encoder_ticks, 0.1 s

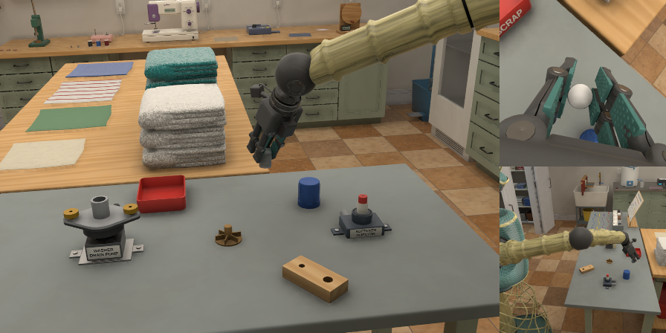R joints 109 19 54 80 86 43 55, 988 -26 122, 53 11 -84, 19 -98 -1, 28. Torso joints 696. Base. Camera -74 411 563, 86 -33 -39, -37 -93 -3
3286,2268,2661,2953,3030,2532,2678,28,696,0,0,2048

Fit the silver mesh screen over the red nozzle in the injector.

3326,2315,2637,3058,2985,2535,2755,18,696,0,0,2048
